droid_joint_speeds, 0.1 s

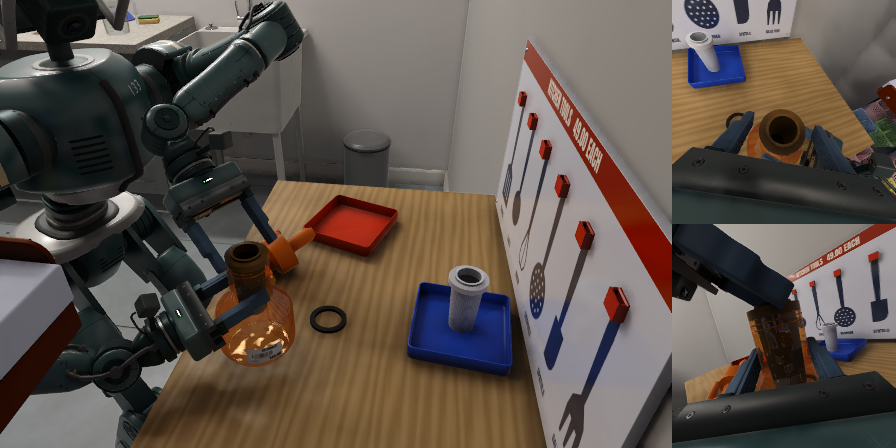R joints 43 58 -68 106 29 29 -147, 486 -101 125, 45 86 23, 89 -46 -1, 62. L joints 116 2 -104 102 -117 72 97, 485 -101 190, 73 -16 -67, -22 -98 -1, 80. Torso joints 301. Base. Camera 880 -526 604, -42 72 -55, 87 49 -1

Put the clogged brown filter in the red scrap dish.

[0.00, 0.00, 0.00, 0.00, 0.00, 0.00, 0.00, 0.68, 0.00, 0.00, 0.00, 0.00, 0.00, 0.00, 0.00, 0.51, 0.000, 0.000, 0.000, 0.00]
